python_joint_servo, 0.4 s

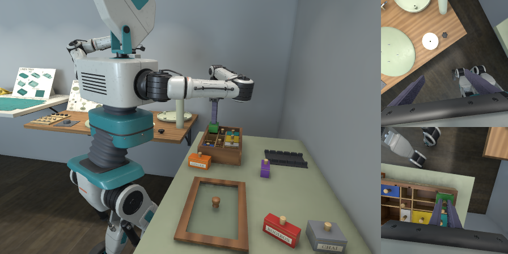R joints 85 42 -80 98 87 -98 -61, 479 -200 113, 1 0 -100, 90 44 0, 15. L joints 142 66 -115 113 -62 103 -134, 359 320 276, 0 0 -100, 0 -100 0, 128. Torso joints 324. Camera -531 -839 480, 74 59 -32, 62 -78 2
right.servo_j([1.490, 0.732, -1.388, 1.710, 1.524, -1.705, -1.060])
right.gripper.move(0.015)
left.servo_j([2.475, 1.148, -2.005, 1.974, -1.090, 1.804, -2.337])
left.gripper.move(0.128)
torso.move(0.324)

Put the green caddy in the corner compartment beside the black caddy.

right.servo_j([1.465, 0.732, -1.397, 1.712, 1.501, -1.681, -1.060])
right.gripper.move(0.000)
